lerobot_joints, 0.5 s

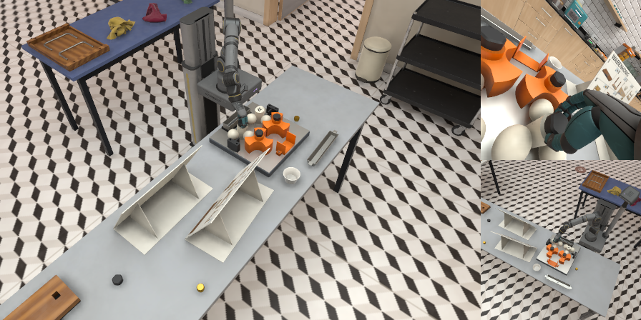R joints 14 9 -36 108 31 34 -42, 400 -304 134, -2 0 -100, 89 -46 -2, 32, tips 13 18 104, 20 62 106, 6 63 105. Torso joints 471. Base. Camera 1198 -1328 1334, -41 52 -75, 78 62 1
{"j1.pos": 14.0, "j2.pos": 8.8, "j3.pos": -36.1, "j4.pos": 108.4, "j5.pos": 31.5, "j6.pos": 33.7, "j7.pos": -42.5, "grip.pos": 39, "thumb_x.pos": 12.6, "thumb_y.pos": 18.3, "thumb_z.pos": 103.9, "index_x.pos": 20.4, "index_y.pos": 62.5, "index_z.pos": 105.6, "middle_x.pos": 5.5, "middle_y.pos": 62.5, "middle_z.pos": 105.2, "t1.pos": 471.4, "forward.pos": 0.0, "left.pos": 0.0, "turn_left.pos": 0.0}

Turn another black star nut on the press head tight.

{"j1.pos": -21.4, "j2.pos": 18.4, "j3.pos": -62.2, "j4.pos": 105.4, "j5.pos": -14.7, "j6.pos": 40.1, "j7.pos": 54.2, "grip.pos": 21, "thumb_x.pos": 14.7, "thumb_y.pos": 29.4, "thumb_z.pos": 101.9, "index_x.pos": 19.0, "index_y.pos": 54.3, "index_z.pos": 103.7, "middle_x.pos": 5.3, "middle_y.pos": 54.2, "middle_z.pos": 103.0, "t1.pos": 471.4, "forward.pos": -0.1, "left.pos": 0.0, "turn_left.pos": 0.0}
